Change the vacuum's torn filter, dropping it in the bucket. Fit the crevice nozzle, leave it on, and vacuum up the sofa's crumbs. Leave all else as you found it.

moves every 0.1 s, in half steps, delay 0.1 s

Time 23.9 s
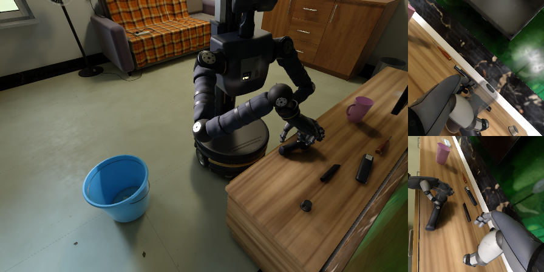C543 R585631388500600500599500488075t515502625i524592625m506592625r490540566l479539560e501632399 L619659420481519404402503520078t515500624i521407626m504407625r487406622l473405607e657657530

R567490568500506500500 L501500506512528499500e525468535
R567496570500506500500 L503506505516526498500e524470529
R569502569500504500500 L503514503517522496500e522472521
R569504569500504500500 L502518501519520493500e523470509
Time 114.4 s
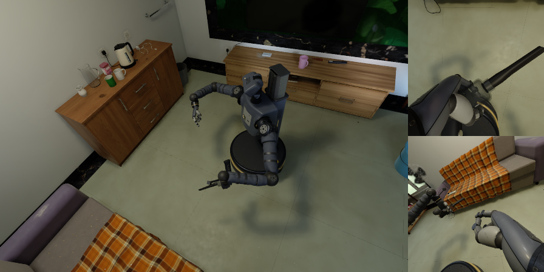C551 R453809541568549446432517429000t532578595i529610622m505540564r490537559l478537555e481808645 L481848424485564575477424560016t516473623i522437625m504447625r487442621l473428609e562815403

B539500498
B544500498
B549500498
B553499498
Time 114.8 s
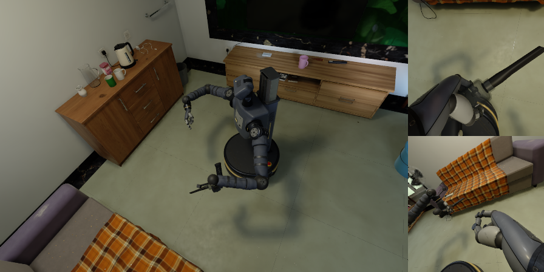C551 R431809535568549446431517429000t532578595i529610622m505540564r490537559l478537555e463808640 L460848418486564575477424560016t516473623i522437625m504447625r487442621l473428609e543815397

B557499498
B560500500
B563500501
B566500499
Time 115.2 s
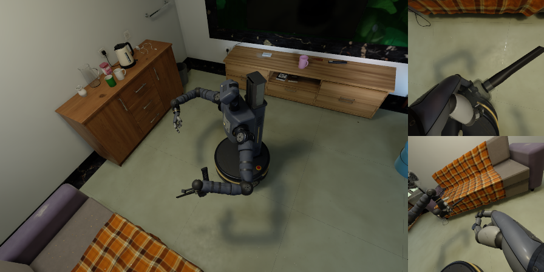C551 R405809527568549446431517430000t532578595i529610622m505540564r490537559l478537555e439808632 L433848410486564576478424561016t516473623i522437625m504447625r487442621l473428609e517815389

B568500498
B570500498
B571500497
B572499497
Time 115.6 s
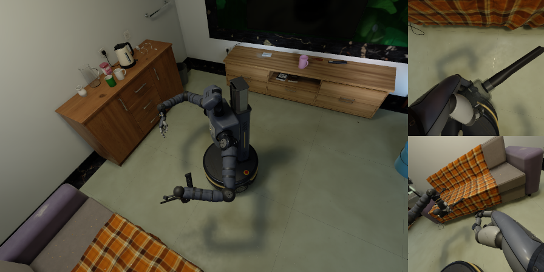C551 R379809519568549445431517430000t532578595i529610622m505540564r490537559l478537555e410808624 L406848402486564576478424561016t516473623i522437625m504447625r487442621l473428609e486815379

B572499497
B572500499
B571500500
B570500499
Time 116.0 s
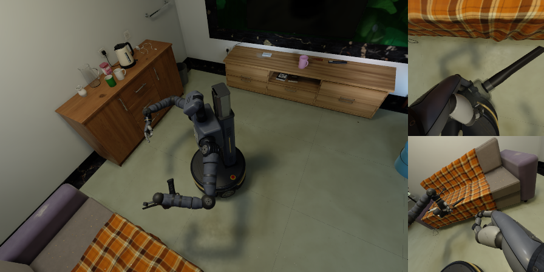C551 R348809511567549445430517430000t532578595i529610622m505540564r490537559l478537555e380808615 L375848393487564576478424561016t516473623i522437625m504447625r487442621l473428609e454815370

B568500498
B566500498
B563500498
B560500498
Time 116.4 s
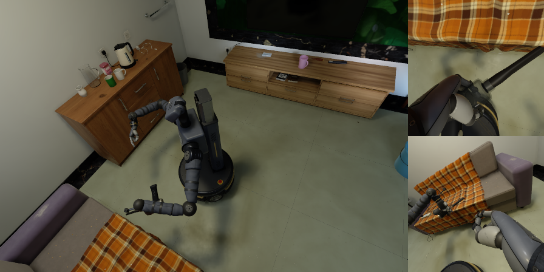C551 R320809503567549444430517431000t532578595i529610622m505540564r490537559l478537555e352808607 L346848385487564576478424561016t516473623i522437625m504447625r487442621l473428609e425815362

B557500498
B553500498
B548500498
B543500498
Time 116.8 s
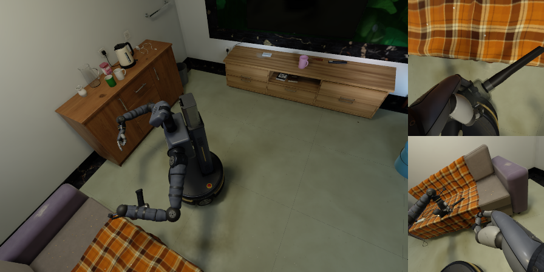C551 R297809497567549444430517431000t532578595i529610622m505540564r490537559l478537555e330808601 L322848379488564576479424561016t516473623i522437625m504447625r487442621l473428609e402815355

B539500499
B534500499
B528500499
B523500499
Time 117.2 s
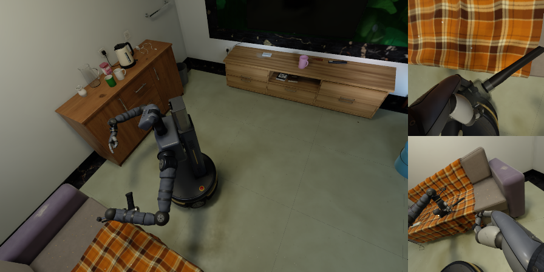C551 R282809493566549444429517431000t532578595i529610622m505540564r490537559l478537555e315808597 L307848375488564576479424561016t516473623i522437625m504447625r487442621l473428609e386815351

Li499512496l500501500 B517500500
B511500500
B505500500
hold
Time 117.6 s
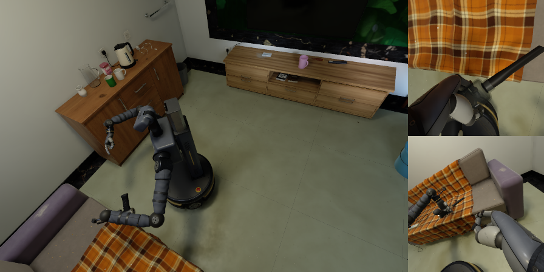C551 R277809492566549444429517431000t532578595i529610622m505540564r490537559l478537555e310808595 L302848374488564576479424561015t516473623i521438624m504447625r487442621l473428609e381815349

hold
hold
hold
B501500500
B507500500
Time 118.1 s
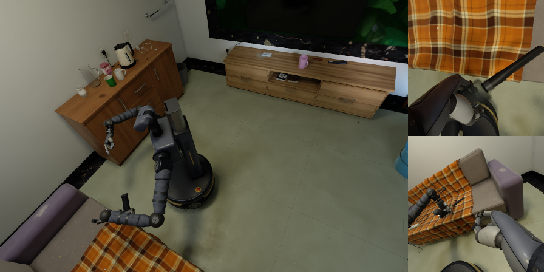C551 R277809492566549444429517431000t532578595i529610622m505540564r490537559l478537555e310808595 L302848374488564576479424561015t516473623i521438624m504447625r487442621l473428609e381815349

Li500510498m500505497 B518500500
B530500501
B540500501
B549500501
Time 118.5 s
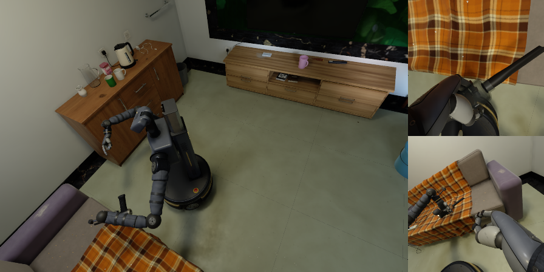C551 R268809489566549444429517431000t532578595i529610622m505540564r490537559l478537555e298808592 L293848371488564576479424561015t515473623i522437624m504448624r487442621l473428609e370815346

B556500501
B561500501
B563500501
B564500501
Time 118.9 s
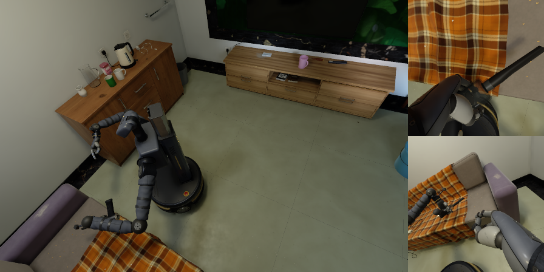C551 R240809480567549444429517431000t532578595i529610622m505540564r490537559l478537555e273808584 L265848363488564576479424561015t515473623i522437624m504448624r487442621l473428609e345815339

B562500501
B558500501
B552500501
B544500501
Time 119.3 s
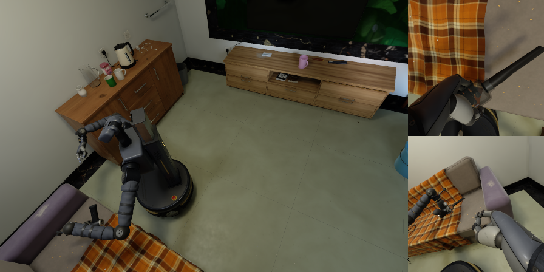C551 R218809474567549444430517431000t532578595i529610622m505540564r490537559l478537555e247808577 L243848356488564576479424561015t515473623i522437624m504448624r487442621l473428609e320815331

Li499512497m500504499 B534500501
B523500500
B511500500
hold
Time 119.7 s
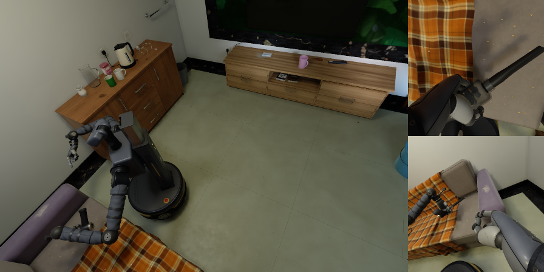C551 R205809470567549444430517431000t532578595i529610622m505540564r490537559l478537555e237808573 L230848352488564576478424561016t515473623i521437625m504447624r487442621l473428609e310815328

hold
hold
hold
hold
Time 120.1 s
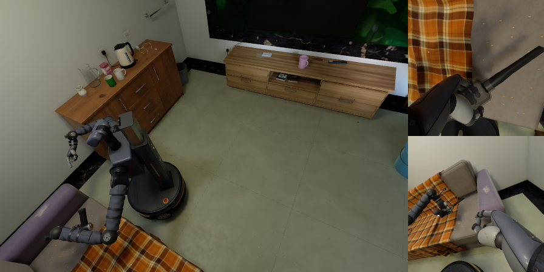C551 R205809470567549444430517431000t532578595i529610622m505540564r490537559l478537555e237808573 L230848352487564576479424561016t515473623i521437625m504447624r487442621l473428609e310815328

R518496468500510488500 L491474523493512505500e488484496
R535494434497522477500 L482452544485526510500e472474494
R542494423497526473500 L481444552482530512500e466470496
R542494421497524473500 L481446554482530512500e464468497
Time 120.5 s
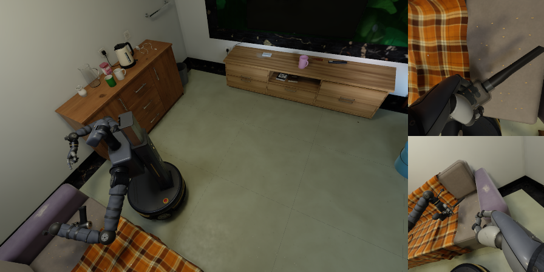C551 R210808460566541437425525438000t532578595i529610622m505540564r490537559l478537555e235809571 L228842358493569572491428569016t515473623i521437625m504447625r487442621l473428609e305810328

R542492421497524473500 L481450552482530512500e462468499
R542494423497526473500 L481456554482530512500e462472501
R542494423498526471500 L481460554482530512500e459474505
R544492423498526471500 L481464552484530512500e459472507
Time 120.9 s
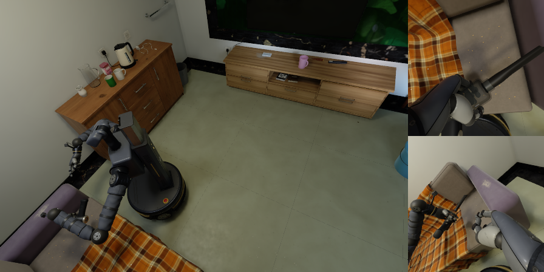C551 R219806442560527425422539452000t532578595i529610622m505540564r490537559l478537555e228810563 L224832370501578562515438577016t515473623i521437625m504447624r487442621l473428609e296803328

R544496427497524475500 L481470552484530512500e461472507
R541498431499520480500 L481476554482530514500e458476511
R539500434498514486500 L481478554482530514500e458474513
R538506440499510492500 L483480552484530512500e460476515
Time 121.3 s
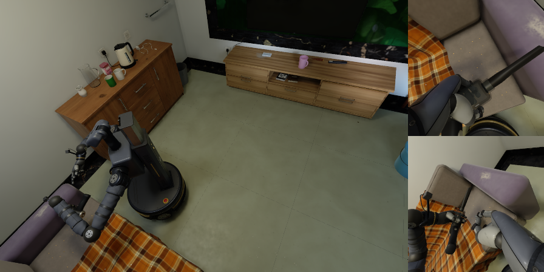C551 R228805425551516416423552463000t532578595i529610622m505540564r490537559l478537555e220816548 L220827381505586550539452578016t515473623i521437625m504447624r487442621l473428609e287798330

R539510447 L483480552484530512500e457484519
R536512452500502498500 L483482554482530512500e453488524
R522508471 L483482554482530512500e452488526
L483480550484528512500e461478521
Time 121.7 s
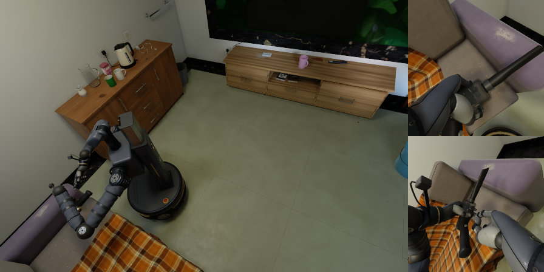C551 R236807414549514414423554466000t532578595i529610622m505540564r490537559l478537555e217821534 L216823393507593537561467572015t515473623i521437625m504447624r487442621l473428609e277794335

L490488531489516507500e476482513
L499494510e491492505
Le498498502
hold
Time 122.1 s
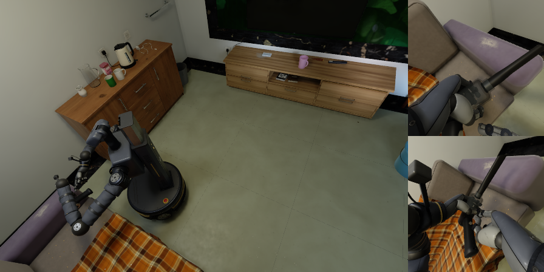C551 R236807413549514414423554466000t532578595i529610622m505540564r490537559l478537555e217821535 L214822398506595530570475567015t515473623i521437625m504447624r487442621l473428609e274792337

hold
R510502487498498500500
R519504474498498498500
R522504473
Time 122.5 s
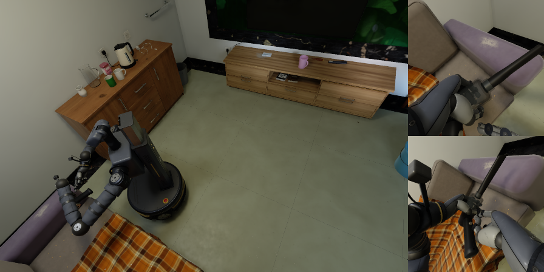C551 R238807412549514414424554465000t532578595i529610622m505540564r490537559l478537555e217822531 L214822398506595530570474567015t515473623i521437625m504447624r487442621l473428609e274792337

R519504476500500498500 L500498500
R516504482
R512502485
R510502487498500500500
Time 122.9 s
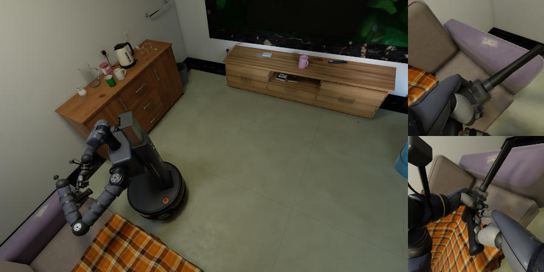C551 R242808406550513414425555465000t532578595i529610622m505540564r490537559l478537555e216824525 L214822398506595530569474567015t515473623i521437625m504447624r487442621l473428609e274792337

R509504489
R511502489i500501499
R512502487
Ri499499500
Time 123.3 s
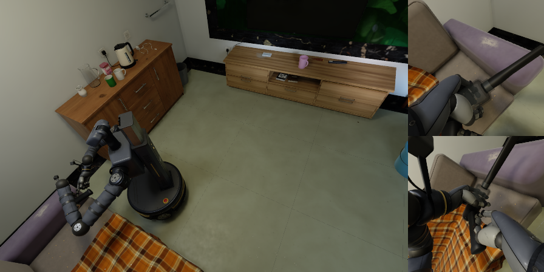C551 R243809404549512414424555465000t532578595i530612621m505540564r490537559l478537555e217826522 L214822398506595531570474567015t514473623i521438624m504447625r487441621l473427609e275792337

Ri499497501
R504500497 Lt505478495l500502500
hold
R502500500i499497502
R495496511 Lt506477494r500505498
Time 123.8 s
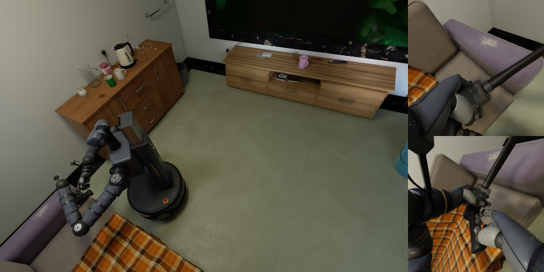C551 R243809404549513413424555465000t532578595i529612620m505540564r490537559l478537555e217826522 L215822397506595531570474567016t513474623i521438624m504447625r487441622l472427609e275793336

R485492524i499496502
R476490533i499497501
R468490542500498500500i500499500 Lt502476493i499512496m501507496r501505498l500502500
R458490557500498502500i500501499
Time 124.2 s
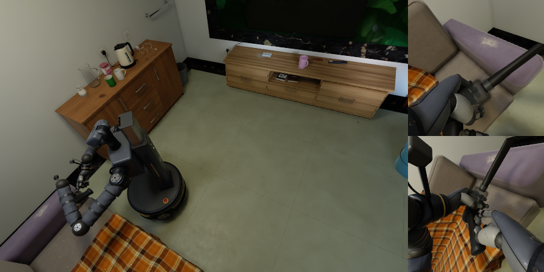C551 R239807409549512414425555465000t532578595i528608622m505540564r490537559l478537555e217823531 L214822398506595531570474567016t516473623i521438624m504447624r487442621l472428609e274792337

R448490572501496504500i500502499 L504500497498502498500
R447498582502488512500 L524512473503512494500t501477493m500505498r500504499
R449508584501480520500 L547526448509524491500
R449512584501478526500 L556534437511530489500
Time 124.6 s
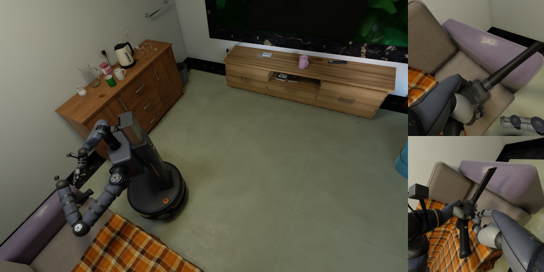C551 R228807426554517417423551460000t532578595i528610621m505540564r490537559l478537555e223815553 L218824394510594532573471562014t517472623i520438624m504448624r487443621l472429609e283794332

R451514586502476529500 L556534437511530489500
R450516588502474529500 L556532439509528489500
R451516586502474529500 L556534439509530489500t500478494l501502500
R453516585502474529500 L556534439511530489500
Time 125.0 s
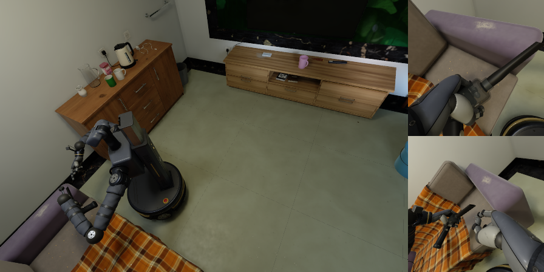C551 R216811448563532430423533446000t532578595i528610621m505540564r490537559l478537555e232810568 L233833379527589536583460538014t517472623i520438624m504448624r487442621l472429609e306796324

R455516585502474529500 L556534439509530489500
R455516585502474529500 L556534439509530489500
R456516579503476527500 L556534441509530489500
R474510549502486516500 L556534441509528491500
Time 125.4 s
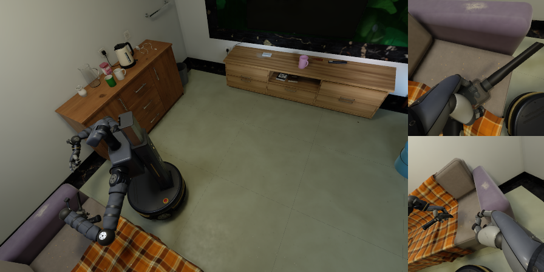C551 R207815465567545441428520434000t532578595i528610621m505540564r490537559l478537555e238809574 L244840367540584536586452518014t516472623i520438624m504448624r487442621l472429609e323793323

L556534439509528489500
L556534439509530489500t499478493
L556534441509532489500
R500500500 L556534441509530491500
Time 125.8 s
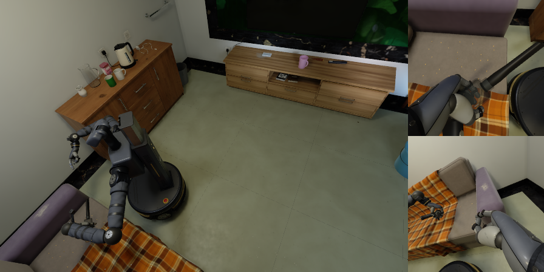C551 R205816469567549444430517431000t532578595i528610621m505540564r490537559l478537555e238808574 L258848353553578533583445494014t515472623i520438624m504448624r487442621l472429609e331791323

L552530444507528491500
L533518466503518494500
hold
hold
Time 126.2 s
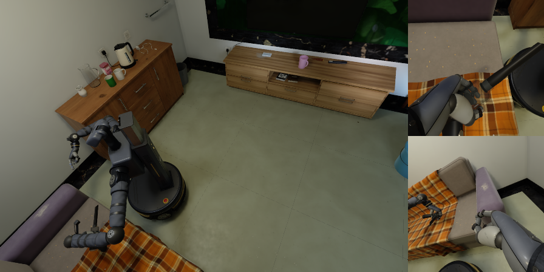C551 R205816469567549444430517431000t532578595i528610621m505540564r490537559l478537555e238808574 L267853344562573528578442478014t515472622i520439624m504448624r487442621l472429609e334791324

Lt501479494i500510497
hold
L498496502498502502500
L484490512491506511500
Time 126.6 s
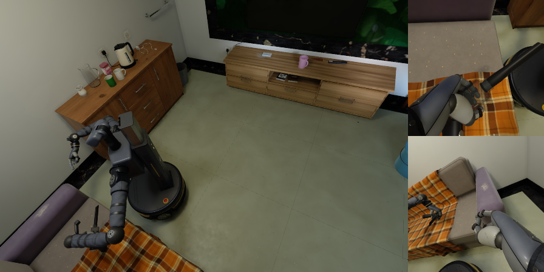C551 R205816469567549444430517431000t532578595i528610621m505540564r490537559l478537555e238808574 L267853344562574527579442477014t515472622i520439623m504448624r487442621l472429609e334791324

L469484522481510522500
L464480528478514527500
L464480528478514527500
L464482526479514525500
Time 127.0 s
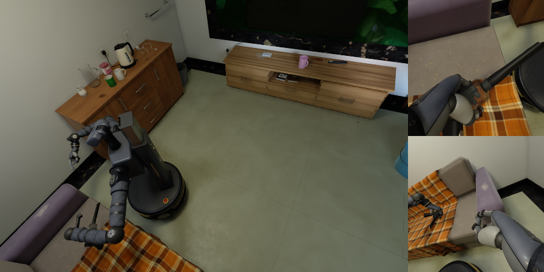C551 R205816469567549444430517431000t532578595i528610621m505540564r490537559l478537555e238808574 L258850349547588508587456477014t515472622i520439623m504448624r487442621l472429609e334790324

L464482528479514525500
L464482528479514525500
L466482528481514526500
L466482528481514526500i500509498m501504498
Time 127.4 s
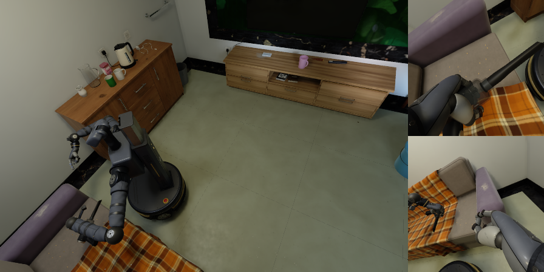C551 R205816469567549444430517431000t532578595i528610621m505540564r490537559l478537555e238808574 L249846355528595490591470472014t515472622i520439623m504448624r487442621l472429609e332791323

L466482526478514527500
L466484526478514527500
L466484528481514526500
L466486528481514526500e482506498
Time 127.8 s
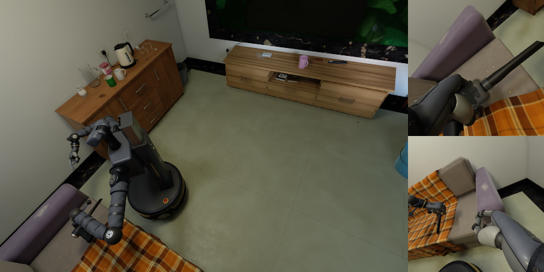C551 R205816469567549444430517431000t532578595i528610621m505540564r490537559l478537555e238808574 L241843360507596474593484466014t516472622i521438624m505448624r487442621l472429609e329792323

Re498494502 L466486526479514525500e482504500
L466484526479514525500
L466484526479514525500
L466486526479514525500
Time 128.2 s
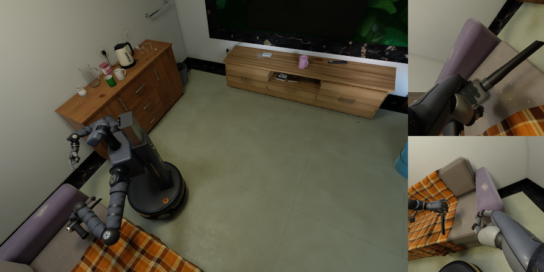C551 R205816469567549444430517431000t532578595i528610621m505540564r490537559l478537555e238808574 L233841364487591461591495459014t516472622i521438624m505448624r487442621l472429609e324794323

L466486526479514525500
L466488526480516528500t499479494i500510498m500503499
L467488524480516528500
L467486524479514525500
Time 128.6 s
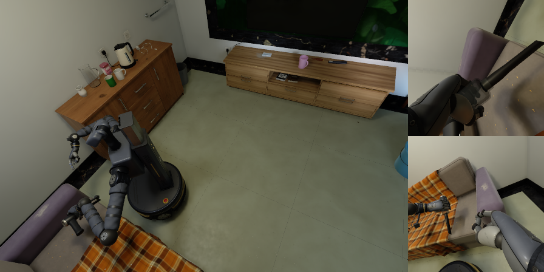C551 R205816469567549444430517431000t532578595i528610621m505540564r490537559l478537555e238808575 L225838369464579451585507448014t516472622i521438624m505448624r487442621l472429609e319799323

L464486526479514525500
L465488524479514525500
L467488522478514527500
L467488524480514528500
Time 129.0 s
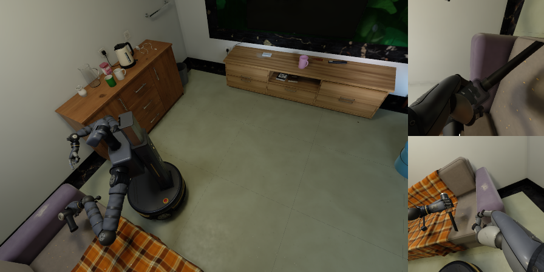C551 R205816469567549444430517431000t532578595i528610621m505540564r490537559l478537555e238808575 L215834375442559444576515437015t516472622i521437624m505448624r487443621l472429609e313805325

L465488524481514526500
L465488524479514525500
L465488522479514525500
L465488524479516525500e483522510
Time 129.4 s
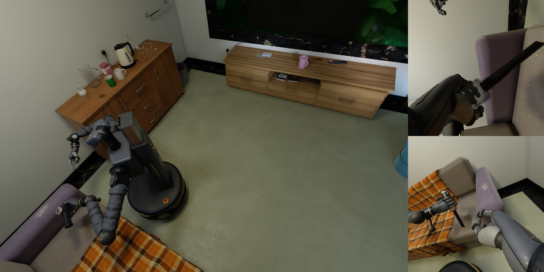C551 R205816469567549444430517431000t532578595i528610621m505540564r490537559l478537555e238808575 L207832380428541444567518428015t516472622i521437624m505448624r487443621l472429609e309811327

L465490524478516527500e483520510
L465490522480514528500
L467490520481512524500t497479494m500503499
L480492512488508515500
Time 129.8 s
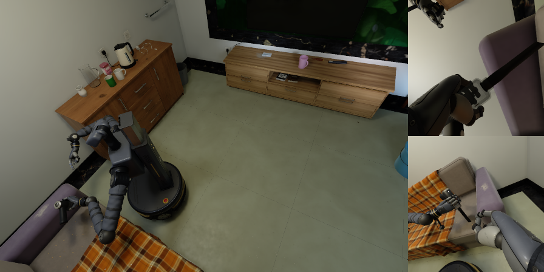C551 R205816469567549444430517431000t532578595i528610621m505540564r490537559l478537555e238808575 L199829385416517448555519419015t516472622i521437624m505448624r487443621l472429609e305817330

hold
hold
hold
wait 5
L502508498500500498500
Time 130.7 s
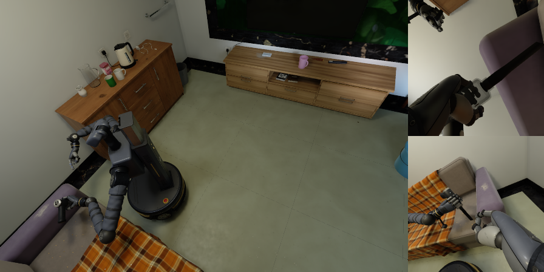C551 R205816469567549444430517431000t532578595i528610621m505540564r490537559l478537555e238808575 L198828385415514449553519418015t516472622i521437624m505447624r487443621l472429609e305817330

L502518496
L501522494
L501522494
L501522494
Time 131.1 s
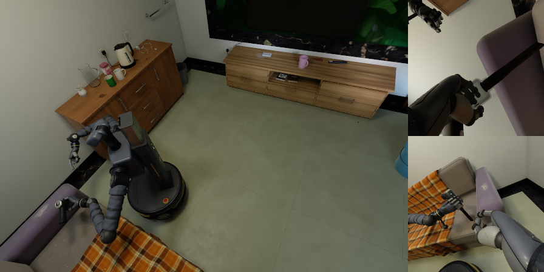C551 R205816469567549444430517431000t532578595i528610621m505540564r490537559l478537555e238808575 L198832384415515449553519418015t516472622i521437624m505447624r487443621l472429609e306819331

L503520494499500496500
L506510483496498487500
L510502467493496477500
L518496454493494477500
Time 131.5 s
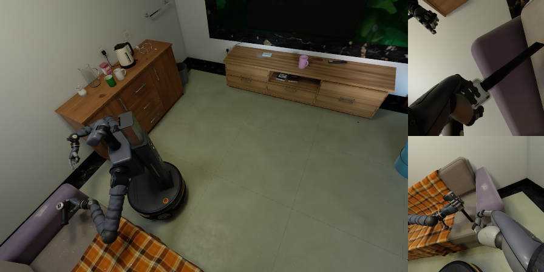C551 R205816469567549444430517431000t532578595i528610621m505540564r490537559l478537555e238808575 L199836381417519447555514418015t516472622i521437624m505447624r487443621l472429609e308815329

L523498448496492481500
L521500444498488486500
L517500444497488490500
L511498443497486496500
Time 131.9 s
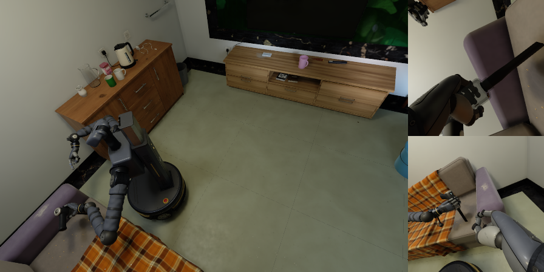C551 R205816469567549444430517431000t532578595i528610621m505540564r490537559l478537555e238808575 L204837369424528441562504422015t516472622i521437624m505447624r487443621l472429609e315808326

L505496446498484502500
L483496474497488508500e488506502
L460494499495492511500e461522509
L449496504497494510500e454528512
